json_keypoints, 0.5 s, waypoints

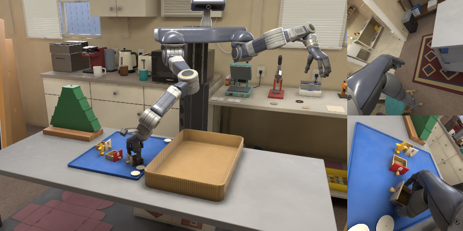R 431 -507 29, 0 0 -100, -96 -29 0, 38, tips 15 10 124, 15 83 125, 6 43 74, -10 41 65, -22 40 58. L 366 472 336, 0 0 -100, -100 0 0, 96, tips 15 12 123, 21 -106 124, 4 -106 125, -13 -107 122, -28 -104 102. Base. Camera 1631 -737 629, -90 31 -32, 32 95 0
{"right": {"points": [430.6, -507.0, 149.2, 458.5, -498.8, 29.2, 402.6, -515.6, 29.2], "thumb": [14.6, 9.8, 124.4], "index": [15.3, 83.1, 125.4], "middle": [6.2, 43.1, 73.9], "ring": [-9.9, 40.7, 65.2], "little": [-21.8, 39.7, 58.4]}, "left": {"points": [365.9, 472.2, 455.6, 307.8, 472.3, 335.6, 423.8, 472.3, 335.6], "thumb": [15.1, 12.0, 123.1], "index": [21.1, -105.7, 124.2], "middle": [4.0, -106.2, 125.3], "ring": [-12.5, -106.9, 121.5], "little": [-28.1, -104.4, 102.2]}, "base": [0.0, 0.0, 0.000]}

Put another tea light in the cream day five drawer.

{"right": {"points": [431.4, -507.5, 169.0, 456.1, -500.1, 49.0, 406.9, -515.4, 49.0], "thumb": [15.6, 13.8, 124.4], "index": [15.3, 78.1, 125.4], "middle": [6.3, 43.6, 73.4], "ring": [-10.0, 40.7, 65.5], "little": [-21.3, 38.7, 59.9]}, "left": {"points": [365.8, 472.1, 455.6, 307.9, 472.3, 335.5, 423.9, 472.3, 335.6]}}
